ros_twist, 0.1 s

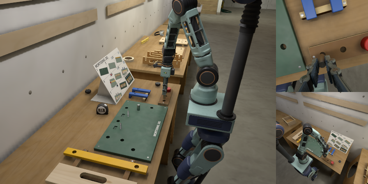R 270 -211 933, 0 0 -100, 0 -100 0, 18. Base. Camera 92 1099 1615, 24 -85 -47, -96 -28 2

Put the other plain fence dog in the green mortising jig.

twist: {linear: {x: 0.030, y: 0.136, z: 0.056}, angular: {x: 0.00, y: 0.00, z: 0.00}}
gripper: {position: 0.000}
cmd_vel: {linear: {x: 0.000, y: 0.000}, angular: {z: 0.00}}
